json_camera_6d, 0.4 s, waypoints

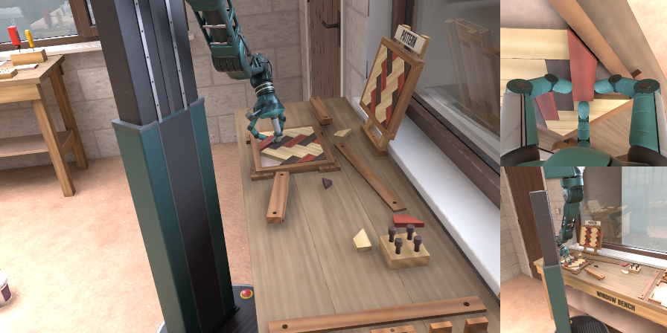R 72 -88 1495, 12 86 49, -34 -43 84, 35, tips 0 -28 136, 23 13 136, -20 12 136. Base. Camera 1479, -10 -87 -48
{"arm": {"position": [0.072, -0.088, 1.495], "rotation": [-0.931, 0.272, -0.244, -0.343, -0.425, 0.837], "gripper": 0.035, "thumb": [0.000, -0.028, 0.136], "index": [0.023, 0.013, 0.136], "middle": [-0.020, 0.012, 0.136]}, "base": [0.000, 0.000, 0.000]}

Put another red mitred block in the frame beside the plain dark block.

{"arm": {"position": [0.072, -0.084, 1.497], "rotation": [-0.931, 0.274, -0.243, -0.344, -0.425, 0.837], "gripper": 0.020, "thumb": [0.000, -0.025, 0.134], "index": [0.020, 0.011, 0.135], "middle": [-0.020, 0.012, 0.135]}, "base": [0.000, 0.000, 0.001]}
